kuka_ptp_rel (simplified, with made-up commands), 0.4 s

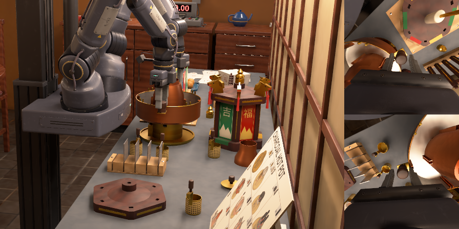R joints 5 28 36 128 -46 51 -100, 319 -101 171, -1 -1 -100, 26 97 -1, 41. L joints -27 17 -21 130 -23 38 166, 328 186 170, 1 0 -100, 63 77 0, 41. Torso joints 529. Base. Camera 560 -1842 651, -11 95 -28, 99 13 4

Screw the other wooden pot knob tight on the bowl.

R: PTP_REL {A1 0.05, A2 0.07, A3 -0.01, A4 -0.10, A5 0.01, A6 0.07, A7 -0.21}
R: GRIP(19.9)
L: PTP_REL {A1 0.06, A2 0.12, A3 0.03, A4 -0.20, A5 0.11, A6 0.11, A7 -0.03}
L: GRIP(20.1)
